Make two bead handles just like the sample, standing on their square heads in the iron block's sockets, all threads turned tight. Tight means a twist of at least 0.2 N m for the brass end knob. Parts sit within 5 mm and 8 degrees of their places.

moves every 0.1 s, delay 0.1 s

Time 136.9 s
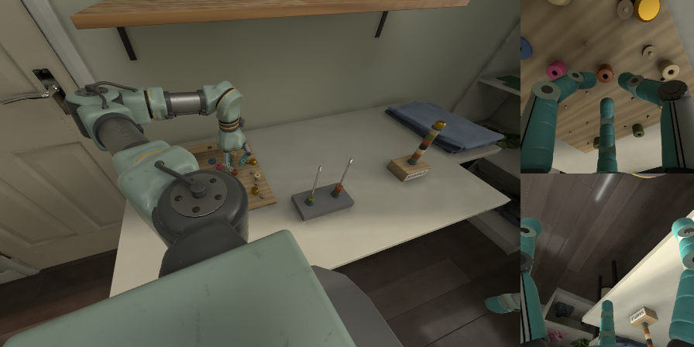C546 R602581261500600500462500593142t500418647i571541647m429541647e607515191 L476622379500600500598500519029t500523646i519489647m481489646e416552342 E567546

hold
Re500499502 L499507499e501507501
L500514499
L500521499
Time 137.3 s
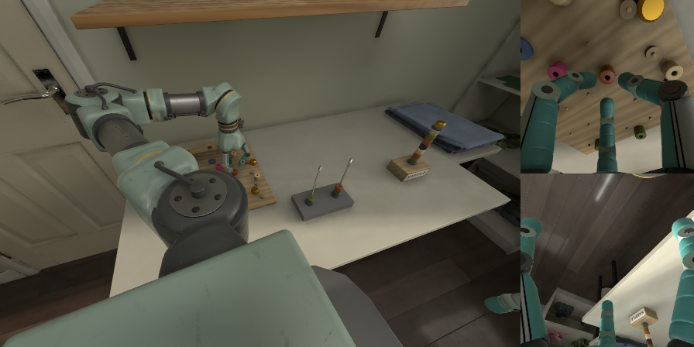C546 R602581261500600500462500593142t500418647i571541647m429541647e607515191 L475624379500600500598500519029t500523646i519489647m481489646e416554342 E567546

L500521499
L500515499
L500508499
hold
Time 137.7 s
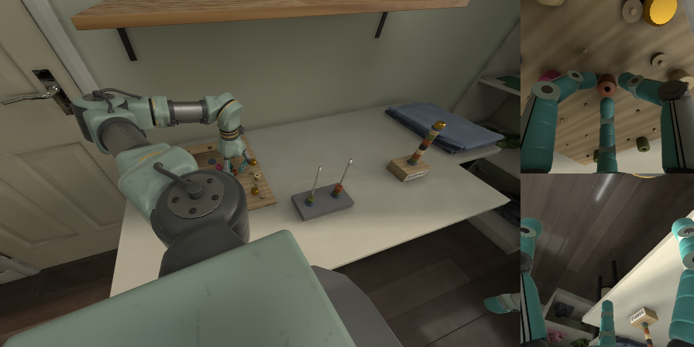C546 R602581261500600500462500593142t500418647i571541647m429541647e607515191 L475630379499600500598501519029t500523646i519489647m481489646e417556343 E567546

Lt500497500i496502500m503502500
Lt500491500i495503500m504502500
Lt500496500m504502500
Lt500496500i495503500m504502500
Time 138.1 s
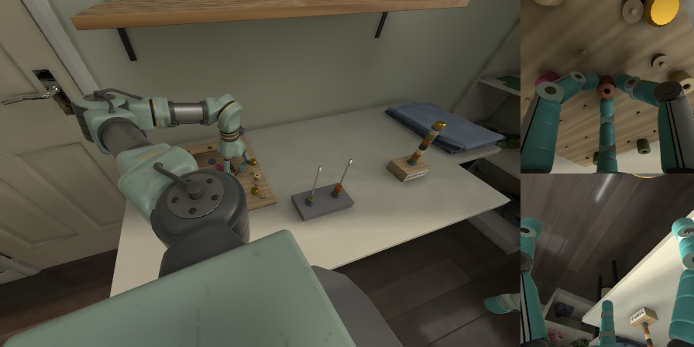C546 R602581261500600500462500593142t500418647i571541647m429541647e607515191 L475630379500600500598501519021t500517646i516491647m483490647e417556343 E567546

Li497502499m502501499
Lt500494498i492504496m507504497
Lt500491495i487507492m512507493
Lt500489495i486508492m514508493
L499497499t500490495m514507492
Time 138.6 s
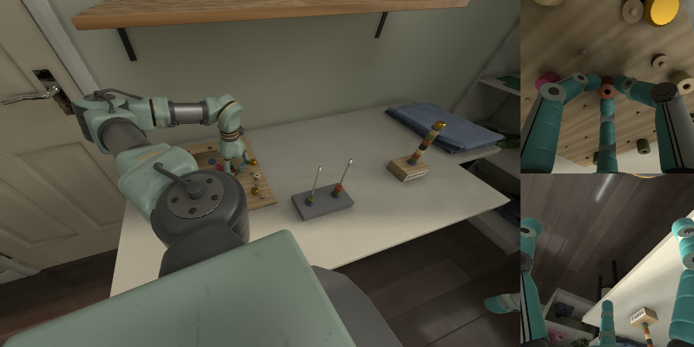C546 R602581261500600500462500593142t500418647i571541647m429541647e607515191 L475630379500600500598501519017t500516646i514492647m484491646e417556343 E567546

L499490499m514507493
L500481498
L505469495
L511461492e502492503
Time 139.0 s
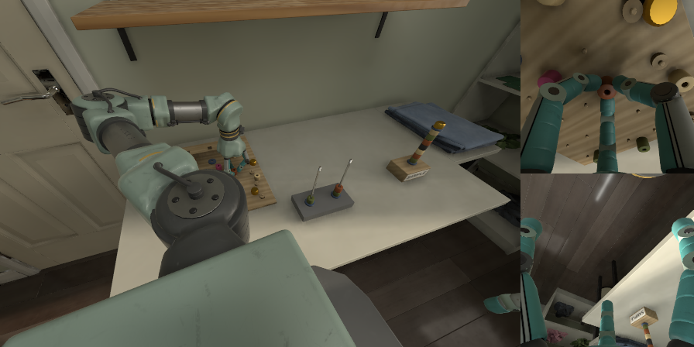C546 R602581261500600500462500593142t500418647i571541647m429541647e607515191 L475628379500600500598500519017t500515646i514492646m484492646e416555343 E567546

L524456485e508494510
L536455479
L545455473
L550456470500500500500
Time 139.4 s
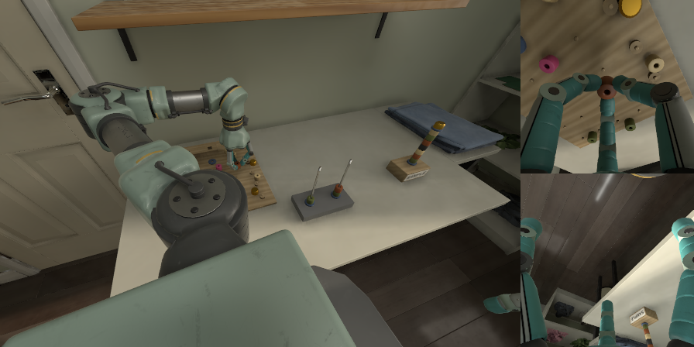C546 R602581261500600500462500593142t500418647i571541647m429541647e607515191 L481617376500600500598500519017t500515646i514492646m484492646e418553344 E567546

L552457469
L552457469
L552457469
L552456469
